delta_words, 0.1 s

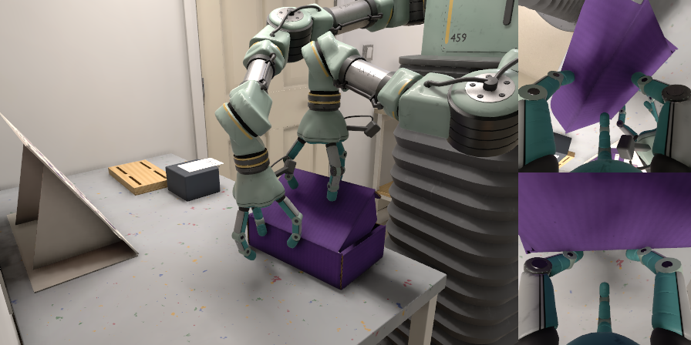R 6 358 635, 15 99 5, 25 1 -97, 71, tips 0 -44 147, 38 22 147, -38 22 147. L 112 275 705, -2 100 -2, 26 -1 -97, 90, tips 0 52 147, 49 -28 146, -44 -26 147. Base. Camera 416, -1 33 94, 100 3 0

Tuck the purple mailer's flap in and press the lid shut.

R right 0 tipaway 0 open 1i503499501m500500500 L left 11 down 11 near 13 tipright 1 close 13t500500500i495503500m500500500 B500500500
